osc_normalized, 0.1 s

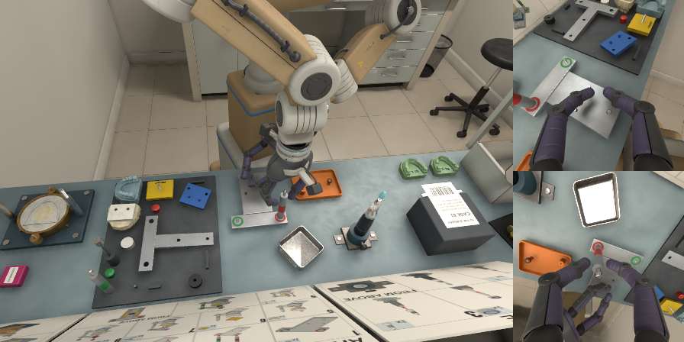R 384 -149 93, 0 -1 -100, 0 -100 1, 23, tips 0 -20 146, 0 19 146. L 271 -176 40, 15 -73 -67, -98 -20 0, 12, tips 0 15 146, 0 -14 147. Base. Camera 677 -377 630, -55 30 -78, 44 90 4

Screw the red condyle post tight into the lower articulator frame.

[0.000, 0.000, 0.000, 0.001, 0.001, 0.319, 0.64, 0.000, 0.000, 0.000, 0.000, 0.000, 0.000, 0.000, 0.000, 0.000, 0.000, 0.000, 0.000, 0.81, 0.000, 0.000, 0.000, 0.000, 0.000, 0.000, 0.000, 0.000, 0.000]
